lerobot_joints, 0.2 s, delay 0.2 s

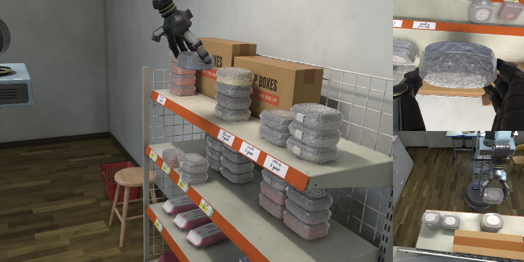R joints 10 15 8 123 -5 8 -88, 728 -24 543, 57 0 -82, -1 100 -1, 136, tips 0 -82 176, 30 78 177, 0 78 178, -30 70 179. Torso joints 826. Camera 121 -1292 690, 42 86 -29, 90 -43 3
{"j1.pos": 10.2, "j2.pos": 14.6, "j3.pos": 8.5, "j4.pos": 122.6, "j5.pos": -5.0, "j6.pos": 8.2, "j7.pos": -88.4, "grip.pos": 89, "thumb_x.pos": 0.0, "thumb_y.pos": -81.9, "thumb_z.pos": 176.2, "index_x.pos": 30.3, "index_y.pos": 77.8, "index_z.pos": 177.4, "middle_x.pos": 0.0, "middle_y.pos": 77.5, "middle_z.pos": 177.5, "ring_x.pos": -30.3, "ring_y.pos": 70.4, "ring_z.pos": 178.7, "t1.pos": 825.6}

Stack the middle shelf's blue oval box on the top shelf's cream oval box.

{"j1.pos": 6.4, "j2.pos": 22.7, "j3.pos": 5.8, "j4.pos": 107.8, "j5.pos": -6.0, "j6.pos": 14.3, "j7.pos": -86.4, "grip.pos": 80, "thumb_x.pos": 0.0, "thumb_y.pos": -69.9, "thumb_z.pos": 179.4, "index_x.pos": 30.3, "index_y.pos": 69.0, "index_z.pos": 178.9, "middle_x.pos": 0.0, "middle_y.pos": 68.9, "middle_z.pos": 179.0, "ring_x.pos": -30.3, "ring_y.pos": 69.0, "ring_z.pos": 179.6, "t1.pos": 826.4}
